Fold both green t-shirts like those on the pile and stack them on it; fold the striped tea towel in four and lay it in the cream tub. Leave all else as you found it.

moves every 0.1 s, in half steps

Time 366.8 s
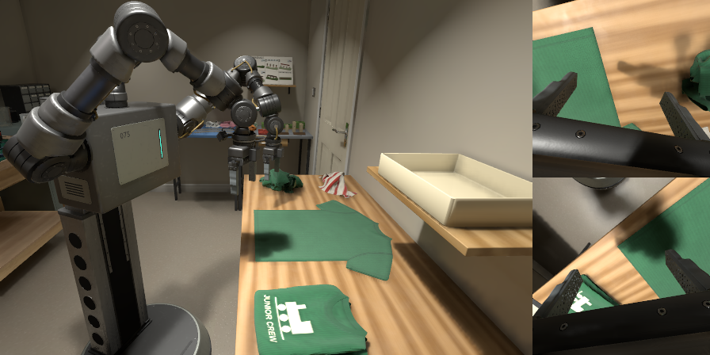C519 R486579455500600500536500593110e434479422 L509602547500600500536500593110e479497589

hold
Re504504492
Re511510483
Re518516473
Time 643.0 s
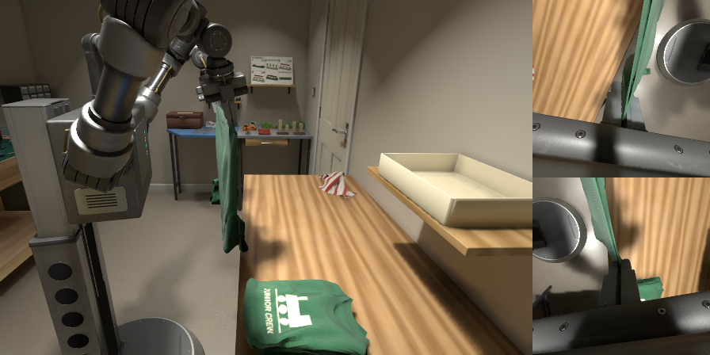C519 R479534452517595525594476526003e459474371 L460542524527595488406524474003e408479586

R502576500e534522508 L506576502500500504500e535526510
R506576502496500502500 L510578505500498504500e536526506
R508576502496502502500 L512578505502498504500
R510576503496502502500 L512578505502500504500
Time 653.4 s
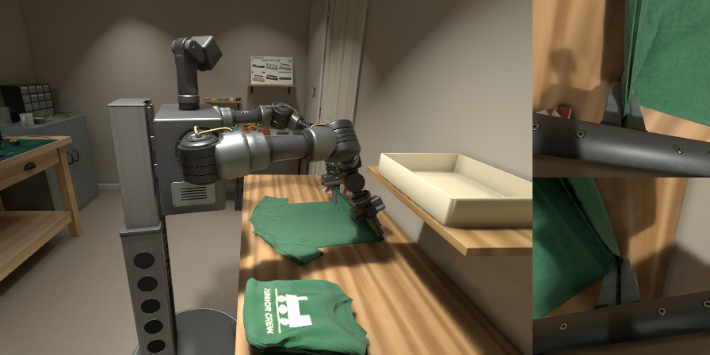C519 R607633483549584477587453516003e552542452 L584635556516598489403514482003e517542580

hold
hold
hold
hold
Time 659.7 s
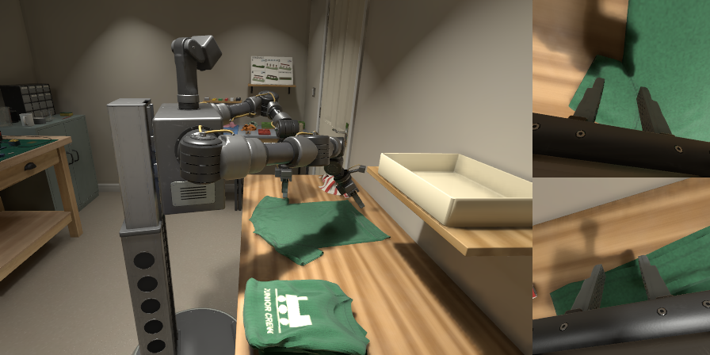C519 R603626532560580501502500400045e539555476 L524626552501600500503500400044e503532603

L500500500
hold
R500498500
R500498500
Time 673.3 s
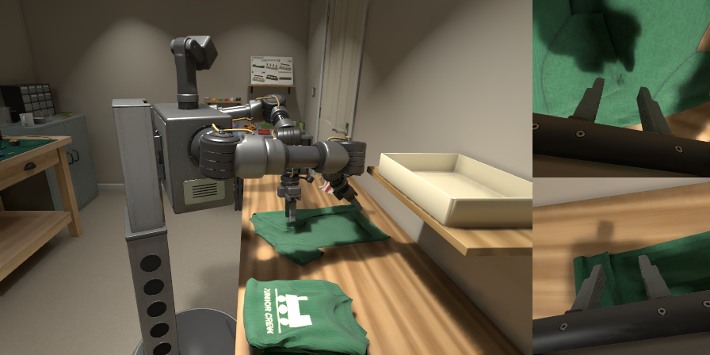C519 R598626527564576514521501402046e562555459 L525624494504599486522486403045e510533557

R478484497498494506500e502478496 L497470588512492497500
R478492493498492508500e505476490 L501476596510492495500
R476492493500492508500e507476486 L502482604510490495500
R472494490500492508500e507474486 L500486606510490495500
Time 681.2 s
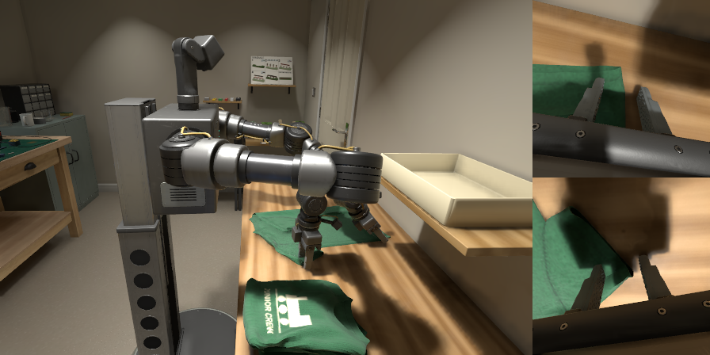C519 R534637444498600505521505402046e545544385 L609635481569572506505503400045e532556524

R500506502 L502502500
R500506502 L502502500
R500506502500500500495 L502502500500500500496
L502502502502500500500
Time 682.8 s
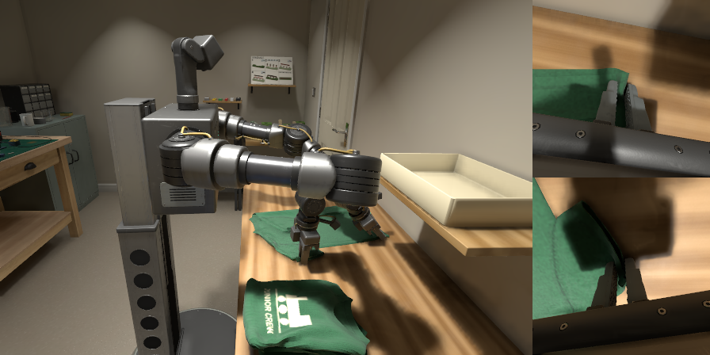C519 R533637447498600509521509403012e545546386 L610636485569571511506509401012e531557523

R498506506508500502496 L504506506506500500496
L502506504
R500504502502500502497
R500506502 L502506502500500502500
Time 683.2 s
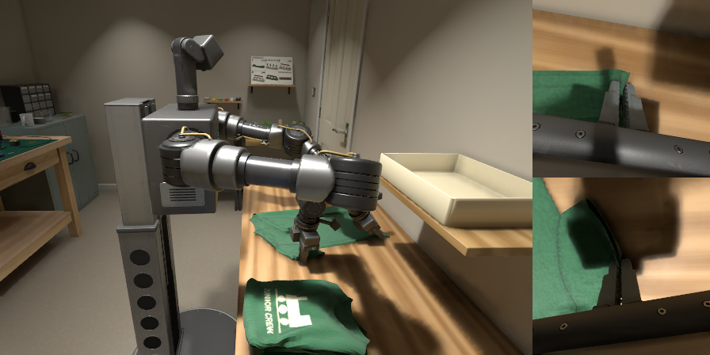C519 R533637448498599512521512403003e544547384 L610636485570571513506512401007e531557522

R500506502500500500505
hold
R500506500500500500495 L502508500500500502495
hold
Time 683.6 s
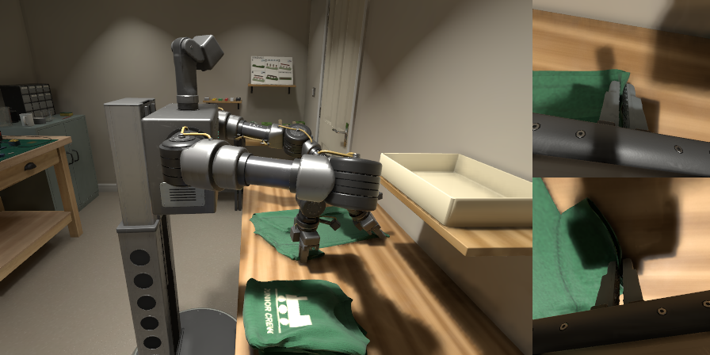C519 R533637448498599512521512403006e544547384 L610636485569571513506512401007e531557522

R500506500500500502500
hold
hold
hold
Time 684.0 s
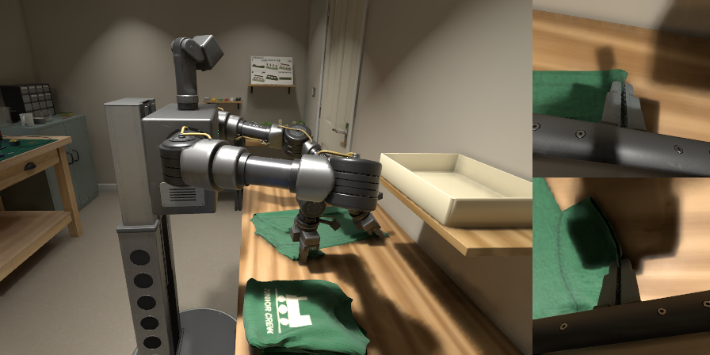C519 R533637448497599512521513403003e544547384 L611636485569571513506512401003e531557522

hold
hold
L502508500
R500508500
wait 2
R500488504496500500500 L500498502496500500500
R498468508494500500500 L500488504490500501500
R497454518492498500500 L500480508486500501500
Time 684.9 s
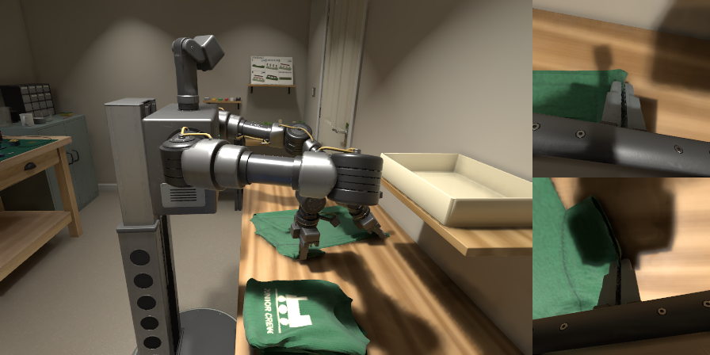C519 R533634449498599510521510403003e545545386 L611635486569572510506509401003e532557524

R495452524492498500500 L497476512486500501500
R490456530494500498500 L493478512486500499500
R490460535494500498500e509448559 L495480514488498499500
R492466542494500500500e506438570 L497482518488498501500
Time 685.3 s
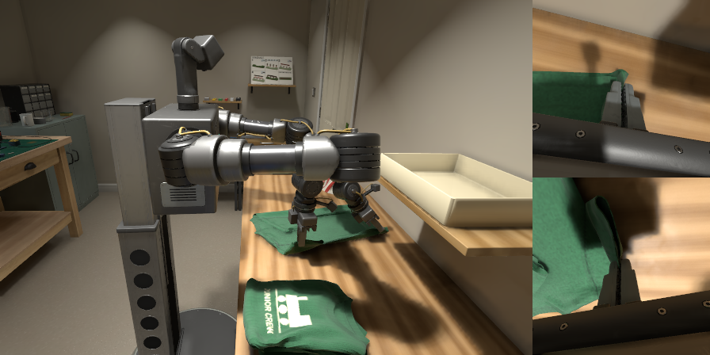C519 R531626455499600506521506402003e547537395 L610631488569572505506500400003e534553532

R491470546494500500500e504444572 L497484520488498501500
R489474549494500500500 L497486522488498501500
R487478549 L495488520490498501500
R489482547496500500500 L495488520490498501500
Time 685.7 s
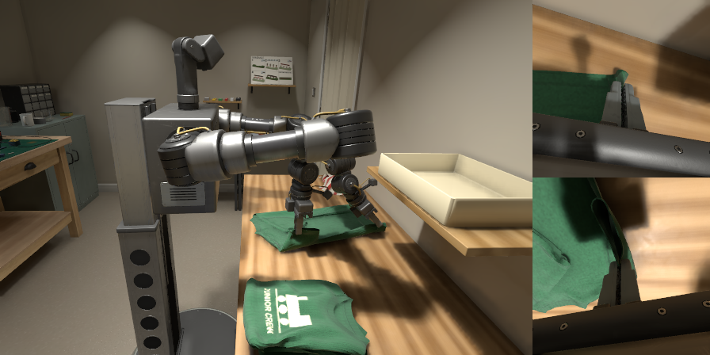C519 R530621463499600503521503402003e547528408 L609628492568573501507494400003e534550540

R489486547 L495490520490498501500
R489486551 L497490524490496499500
R489488555498500498500 L495494524490496499500
R487490555 L495494524490498499500
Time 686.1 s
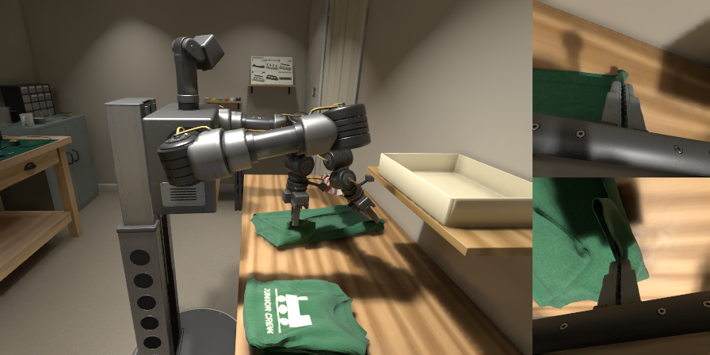C519 R527619473500600501521501402003e547526419 L608626496568573497510487401003e534549548

R487492553498500500500 L495496524490498501500
R487496553498500500500 L495498524490498501500
R489500553 L495500522490496501500
R489504553 L495502522490496499500
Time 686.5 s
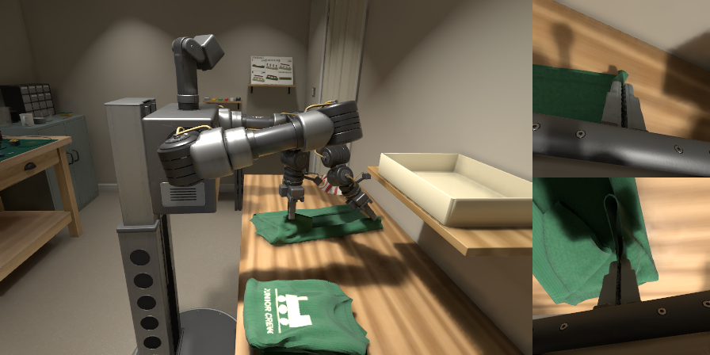C519 R525618484500600500521500402003e546526430 L607626500568573493511481403003e534549555

R489504553e489498553 L495500524490496499500
R489506553 L495502524490496499500
R487508553 L495502524490496499500
R487512553 L495504522490496499500
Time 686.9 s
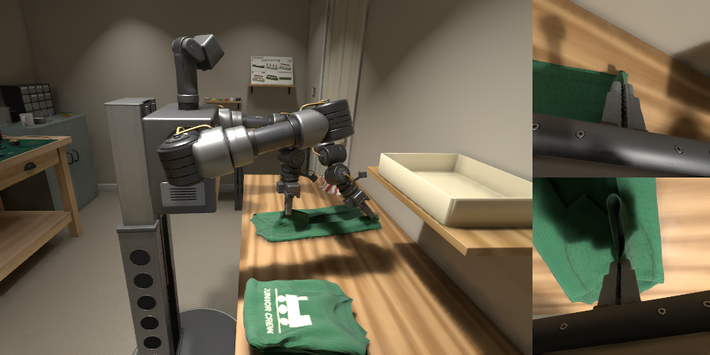C519 R523619492500600500521500402003e544526440 L606626504568573491513475404003e533550562

R487512551 L495504524490496499500
R489516551 L495506522490496501500
R487518549 L495508522490496501500
R489526549 L495510520490496501500
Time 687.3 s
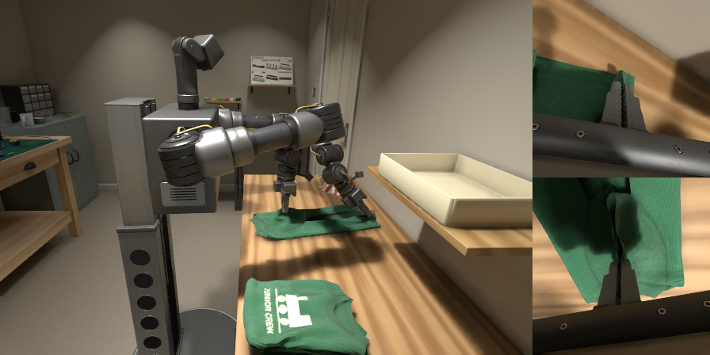C519 R521622503500600500521500402003e541529450 L605628509568572488516469407003e531551568

R489530545 L495512520488494499500
R492536542 L497516518488494499500
R492538534502500500500 L497518516488496499500
R495544526 L497520510490498497500e493512522
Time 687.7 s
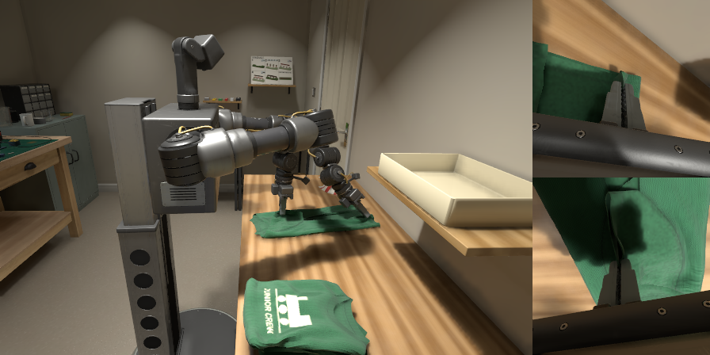C519 R519628510499600500521500402003e538534458 L605630512569571485519462409003e529554574

R495546518504500500500 L498522508490500497500e491518522
R495534512 L498516502492500498500e495510510
L500506502e495510510
Le500498500
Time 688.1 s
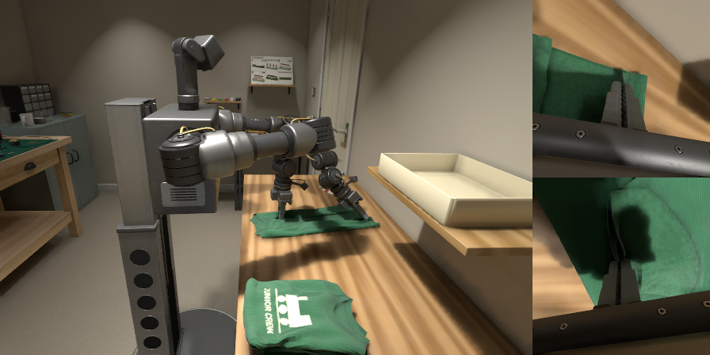C519 R519635513499600502521502402003e538540460 L605633513570569482519458411003e528556576

hold
hold
hold
hold
R500500502502500500510 L498498504506500502510
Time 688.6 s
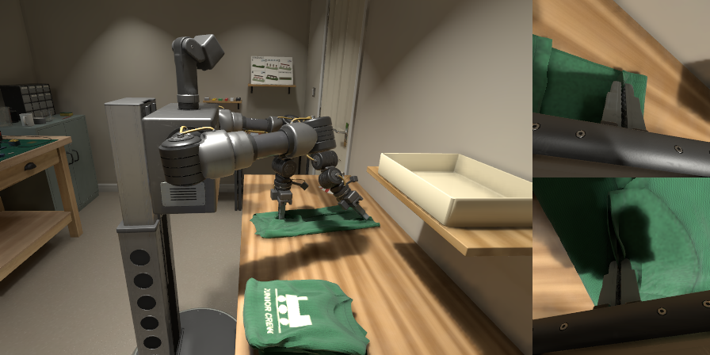C519 R519635513499600502521502402003e538540460 L605633513570570482519458411003e528556576

R500498506504500500515 L498498508510500503513
R500498508506500500500 L497496510514500503500
R497496510506500502522 L497498512514500503517
R497496510506500502500 L495498512514500503500
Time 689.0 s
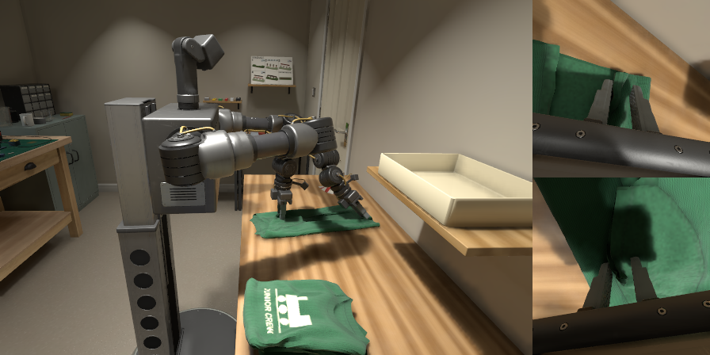C519 R519634514499600505521505402026e538540459 L604632515568572488519466408024e529554574

R497496512506500502508 L495498512514500503508
R497498512506500500500 L495498512514500503500
R497498512508500500503 L497498514514500503503
R497496512508500500500 L495500514514500505500
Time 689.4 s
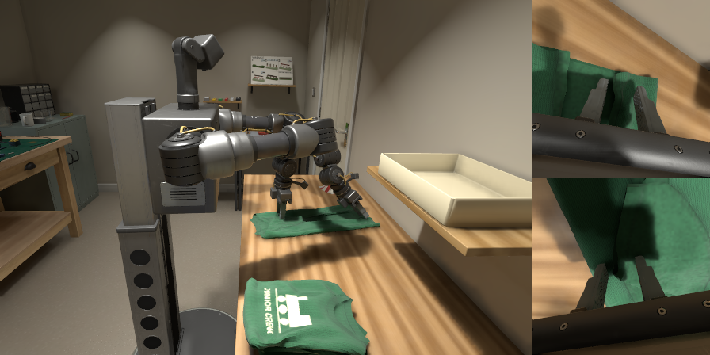C519 R518634516498600509521510403037e539540458 L603632517567574494520474405035e530552572

R497496514510500503500 L495500514514500505500
R497496516510500503500 L493500514514500505500
R497496516512500503500 L495502516514500505503
R497494516512500503500 L495502518514500507500
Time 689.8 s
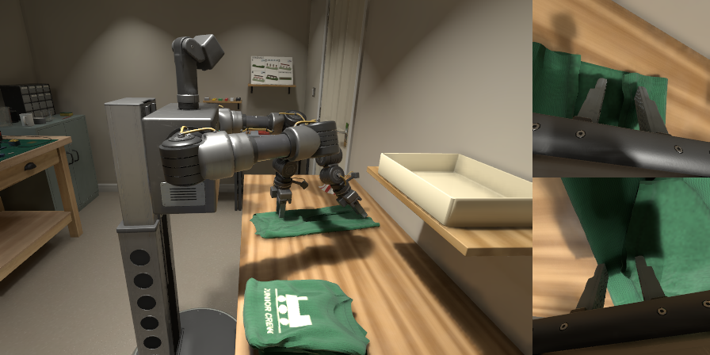C519 R518633519496599516521516404037e540541456 L602633520564576500520483404038e531550569

R495494516512500503503 L495502518514500507500
R495496518510500503500 L493500518514500507500
R495496518510500503500 L493502518512500505500
L495500514508500502500
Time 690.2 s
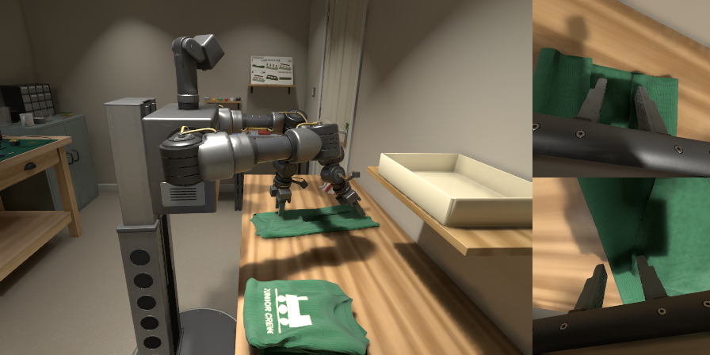C519 R517632523495597523521523405040e541543454 L601633523562579507521492403038e532549567

hold
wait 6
R498500500
hold
hold
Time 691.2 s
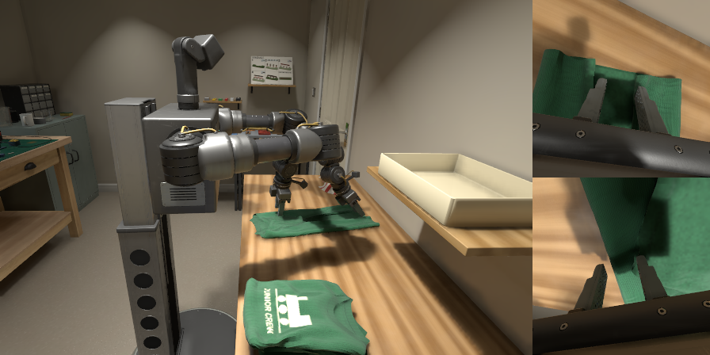C519 R517632523495597523521524405040e541543453 L601633524561579507521493402038e532549567

R503468488498514498506 L496472498496512508507
R505438474494526498500 L492448496493526516500
R510436465494536500500e505442476 L492444496497536516500
R512460463496538504500e508466472 L490468493503540512500
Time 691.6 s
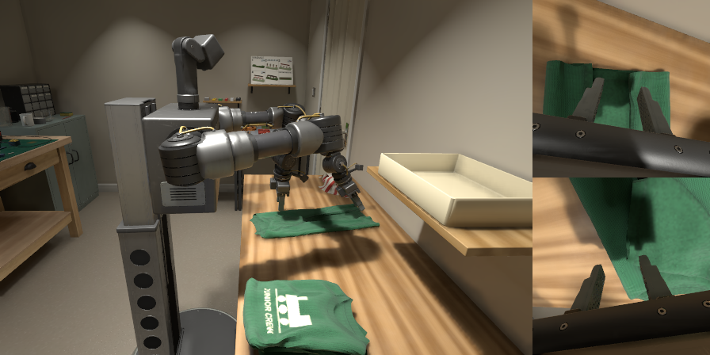C519 R518623518499598521505521402046e542537451 L600625523555583496505492400045e530543572

R518482459498540504500 L492488494510540509500
R524488457498538506500 L498496496512540509500
R527490455498538506500 L498496494512540509500
R529490454498540504500 L494496496512542509500
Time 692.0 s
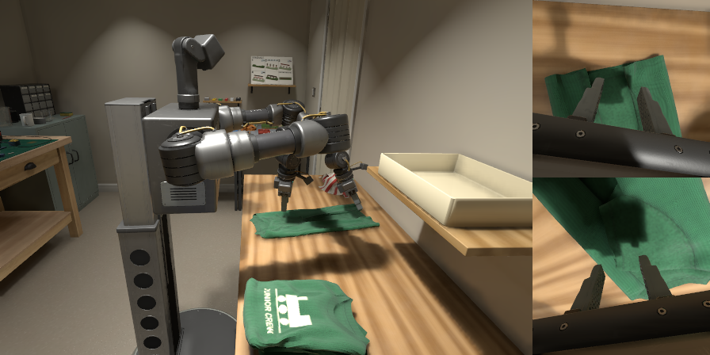C519 R522621511500598520482520404046e544535444 L599624523550586490483498402045e529539574

R529490454498540504500 L494494494512542507500
R533492452498540504500 L494496496512542507500
R537494452498538504500 L496498494512540509500
R537496454498538504500 L496500494512540509500
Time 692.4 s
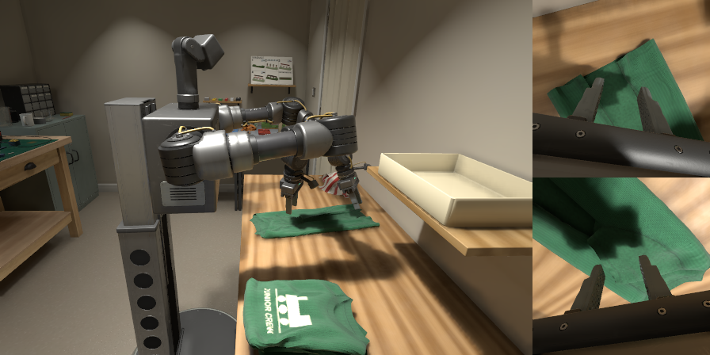C519 R528619501503598518455518413046e546534435 L598624521540590483454504411045e529537573

R537498454498538504500 L496498494512540509500
R537498454498540506500 L494500496512540507500
R535500456498540506500 L494500494510540507500
R534500458500540506500 L495502490506540506500
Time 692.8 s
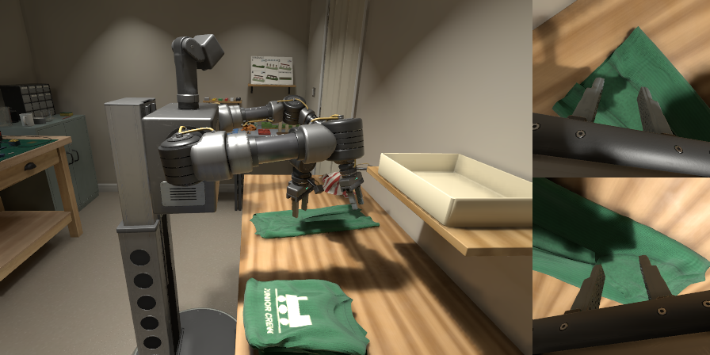C519 R535619493504599516433515427046e548534427 L597624520531593480432507427045e530535570

R534502460500540504500 L495502488502540506500
R536502460500542504500e500484464 L495502486498542506500
R538504460498542506500e498474470 L493504484498542506500
R538504460498542506500e498478470 L495506482498542506500
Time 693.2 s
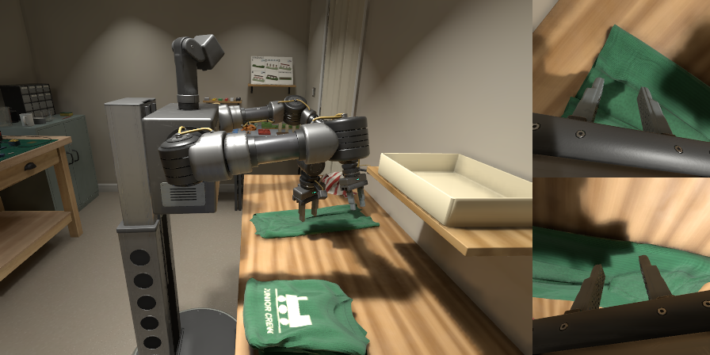C519 R542619485505599514416512447046e548532419 L596624518521594473415504448045e531535567

R540508460500542506500 L493506478498542506500
R540508462500542506500 L495508474498542506500
R542510462500542506500 L495510474498540506500
R542512462498544506500 L495512474498542506500
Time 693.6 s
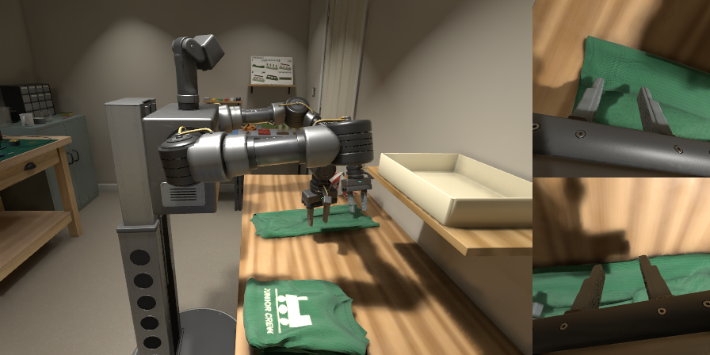C519 R549621479505599513405509469046e548533413 L595626513511594467405500470045e532536560

R542514464498544506500 L493512474498542506500
R540514466500540504500 L495510474498538506500
R527508476500526502500 L497508482498526504500
R513504489 L498504492
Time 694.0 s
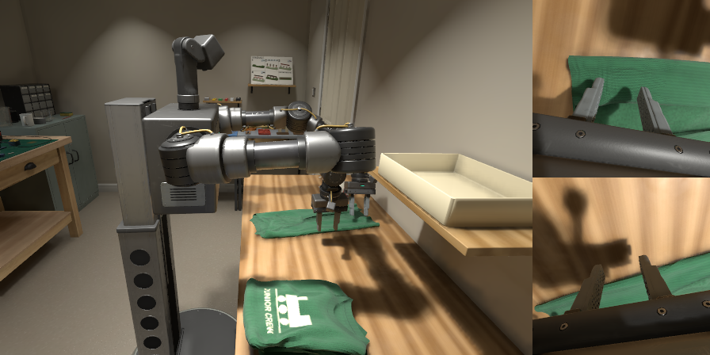C519 R556623472505599511400506494046e548536408 L595628509499594465400496494045e534540551

L498500500
hold
R500500502500500500500
R500500498
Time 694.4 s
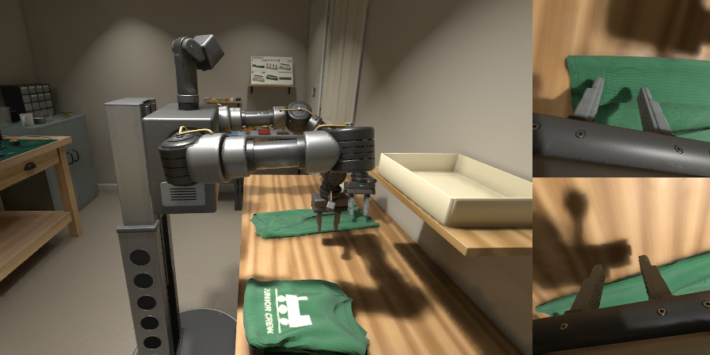C519 R556623473505599511400506495046e548536408 L594628509499593464400496494045e534540551

hold
L500500498
hold
hold
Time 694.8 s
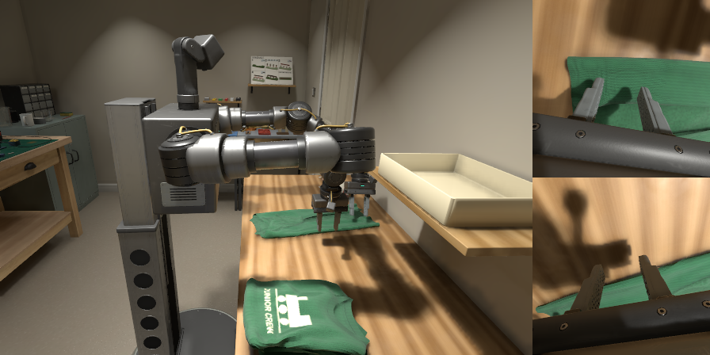C519 R556623473505599511400505495046e548536407 L595628509499593465400496494045e534540550

hold
B500500501
B500500511
B500500529
R500500504 L498498504 B500500547
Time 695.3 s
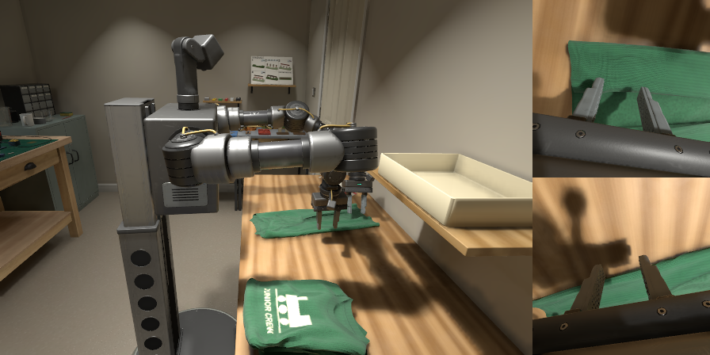C519 R557623478504599512401506490046e551536411 L593628516500594465401496489045e532540554

L498498508 B500500556
B500500554
L500500502 B500500542
L500500496 B500500521
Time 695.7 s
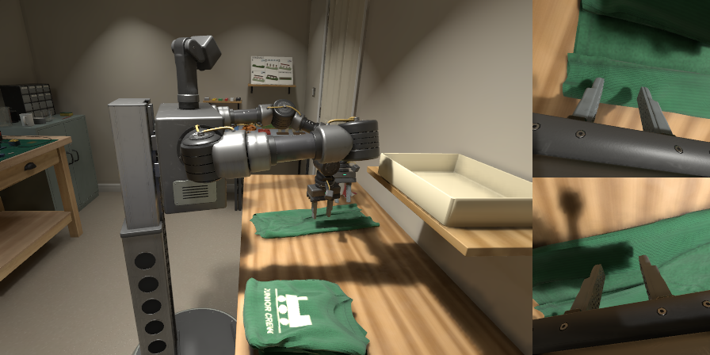C519 R555623497503599512403505476046e559536430 L586628540506593465403497476045e519540568

hold
R502500494 L502500492
hold
hold
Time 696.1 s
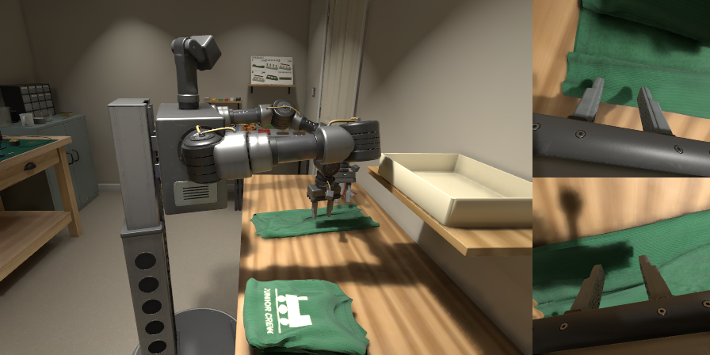C519 R555623496503599512403505476046e559536431 L586628539505594465403496476045e519540569

R498498502
hold
hold
hold
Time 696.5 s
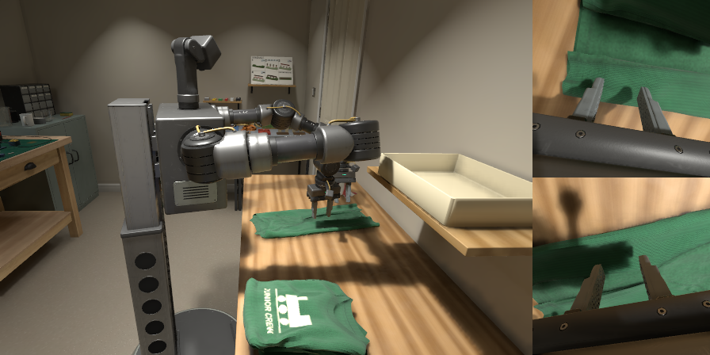C519 R555623496503599512403506476046e559536431 L586628539505594465403496476045e519540569

hold
R530504506500500502500
R560508509498500504500
R583510513 L500500498
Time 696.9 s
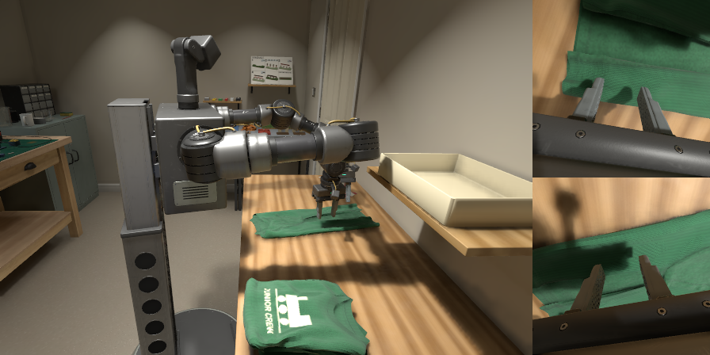C519 R562624497501599511403504476046e559537432 L586628539506594465403497476045e519540569

R585512513498500504500 Le500508498
R583510513498500504500
R583510513498500506500 L498498500
R583508513498502504500 L498498500500502500500
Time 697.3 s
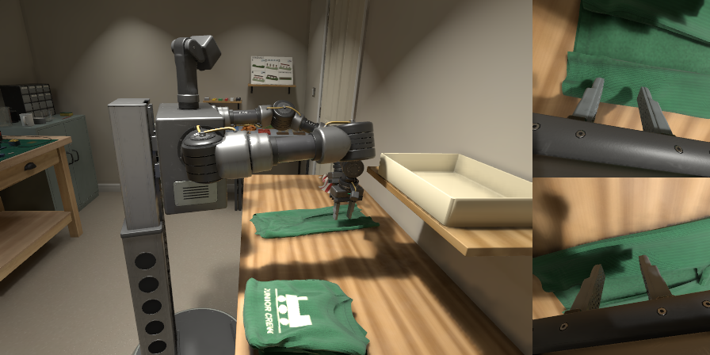C519 R576626499498600510403500476046e559538438 L586628539506593465403496475045e519541569

R583510513498502504500 L498498498
R583512513496500504500
R579512512496500504500
R554506509
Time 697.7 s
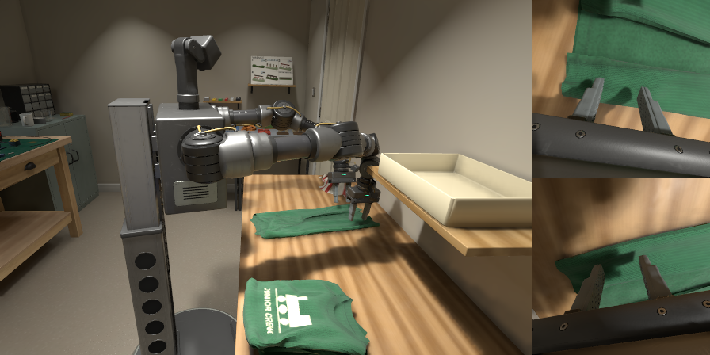C519 R593628502494600507403496476046e555542453 L586628538505594465403496476045e519541568

hold
R504498500
hold
hold
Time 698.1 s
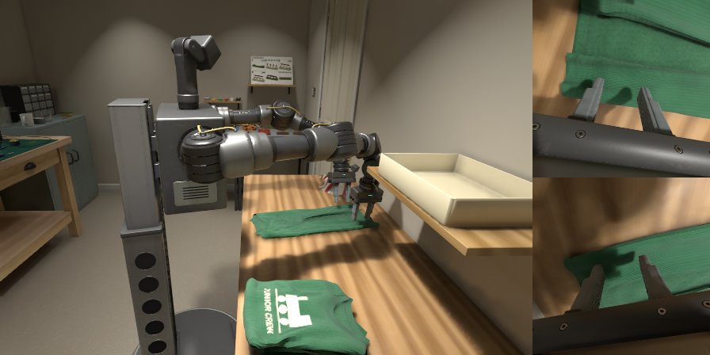C519 R594628502494600507403496476046e553543457 L586628538505594465403496476045e519541568

B504500500
B515500500
B529500500
B535500500
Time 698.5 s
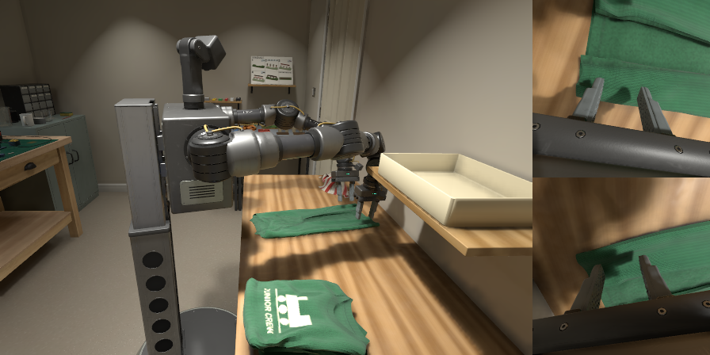C519 R601628504495600507403497477046e559543458 L592627540506594465403497476045e524541570

B530500500
B515500500
hold
hold
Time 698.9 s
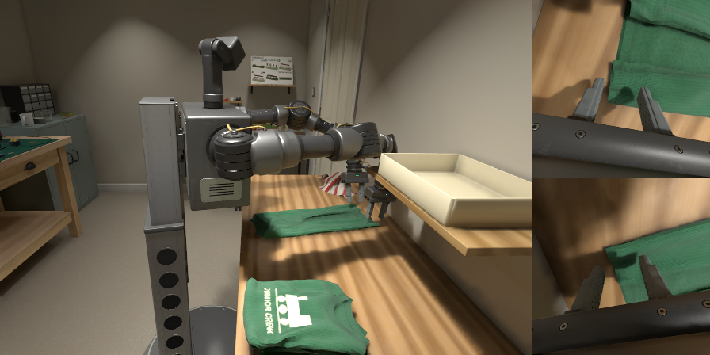C519 R610630507494600507403495477046e567542460 L601629543504593465403495476045e531540573

R478486493502500498500
R484494493
hold
hold
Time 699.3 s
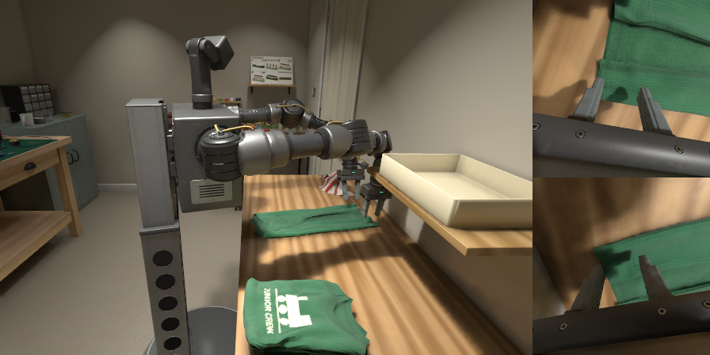C519 R605626506495600508403497477046e566543460 L596626542506594465403498476045e531540573

L514516505498500502500
hold
hold
hold
